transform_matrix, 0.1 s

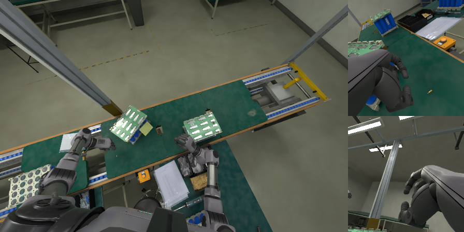R 336 34 1107, 18 95 -24, 37 16 92, 7, tips 16 31 108, 22 62 109, 5 43 74, -11 40 66, -27 38 59. L 200 503 900, -21 -9 -97, -39 92 0, 7, tips 16 -31 108, 22 -62 110, 5 -44 74, -11 -40 66, -27 -38 59. Base. Camera 215 11 1829, 36 7 -93, 20 -98 0
right matrix: -0.912 0.368 0.182 0.336 0.254 0.157 0.955 0.034 0.323 0.917 -0.236 1.107; gripper: 0.007; thumb: 0.016 0.031 0.108; index: 0.022 0.062 0.109; middle: 0.005 0.043 0.074; ring: -0.011 0.040 0.066; little: -0.027 0.038 0.059
left matrix: -0.896 -0.391 -0.210 0.200 -0.381 0.920 -0.087 0.503 0.227 0.002 -0.974 0.900; gripper: 0.007; thumb: 0.016 -0.031 0.108; index: 0.022 -0.062 0.110; middle: 0.005 -0.044 0.074; ring: -0.011 -0.040 0.066; little: -0.027 -0.038 0.059
base: 0.000 0.000 0.000

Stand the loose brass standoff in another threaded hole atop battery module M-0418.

right matrix: -0.912 0.368 0.182 0.336 0.253 0.157 0.955 0.034 0.323 0.917 -0.236 1.107; thumb: 0.016 0.031 0.109; index: 0.022 0.063 0.109; middle: 0.005 0.044 0.073; little: -0.027 0.037 0.059
left matrix: -0.823 -0.537 -0.186 0.194 -0.527 0.844 -0.100 0.509 0.210 0.016 -0.978 0.883; ring: -0.012 -0.040 0.066
